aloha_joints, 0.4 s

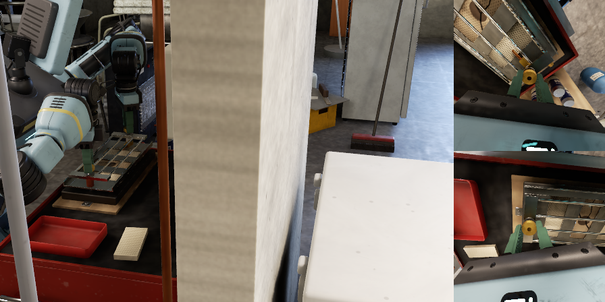R joints 127 35 -67 120 -69 109 -108, 379 -132 112, 0 0 -100, -32 95 0, 28. L joints 161 42 -106 123 123 -85 111, 376 164 110, 0 -1 -100, -59 81 0, 26. Torso joints 383. Base. Camera 1052 -1462 798, -20 89 -40, 98 22 1
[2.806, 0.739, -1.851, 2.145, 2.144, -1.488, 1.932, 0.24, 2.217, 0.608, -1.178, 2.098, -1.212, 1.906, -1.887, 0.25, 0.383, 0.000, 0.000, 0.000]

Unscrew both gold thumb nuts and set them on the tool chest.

[2.938, 0.702, -2.001, 2.138, 2.215, -1.398, 2.766, 0.14, 2.128, 0.568, -1.071, 2.091, -1.239, 1.995, -2.760, 0.14, 0.384, 0.000, 0.000, 0.000]
